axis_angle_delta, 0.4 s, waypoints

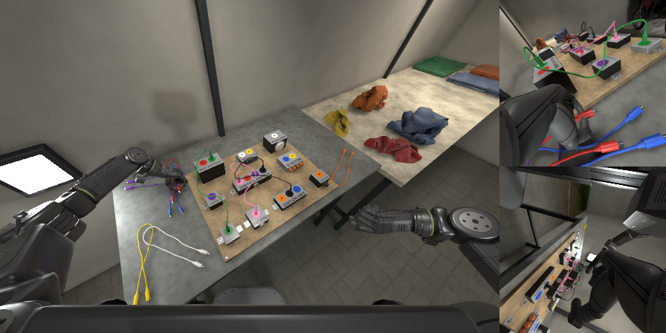R 340 -311 164, 76 42 -50, -48 87 0, 31, tips 12 9 91, 13 70 92, 5 36 62, -8 34 56, -18 33 50. L 507 295 22, -29 -13 -95, -43 90 0, 0, tips 14 -30 89, 15 -48 91, 6 -37 53, -8 -34 48, -18 -34 43. Base. Head 0 50. Camera 129 0 620, 64 0 -77, 0 -100 0

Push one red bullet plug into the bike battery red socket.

right position: 0.0 0.0 0.0; gripper: 3.2; thumb: 0.0 0.0 0.0; index: 0.0 0.0 0.0; middle: 0.0 0.0 0.0; ring: 0.0 0.0 -0.1; little: 0.0 0.0 0.0
left position: 0.0 0.0 0.3; rotation: -0.52 0.85 0.06 0.2; gripper: 0.0; thumb: 0.2 -1.5 -0.8; index: 0.3 1.4 -0.9; middle: 0.0 -0.1 -0.1; ring: -0.1 -0.2 -0.2; little: 0.0 0.0 0.0
base: 0.0 0.0 0.0
head: -0.1 0.0
